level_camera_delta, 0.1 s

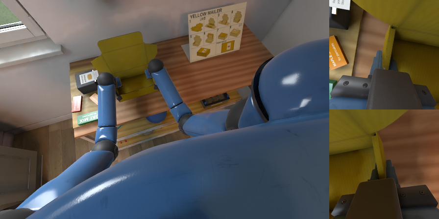R -77 715 560, -15 89 44, 94 0 34, 13. L -304 715 482, -16 88 45, 94 0 34, 13. Base. Camera 795, 0 91 41, 100 0 0

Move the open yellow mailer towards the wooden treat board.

R498515499501500501491 L502516500500500500491 B500500500
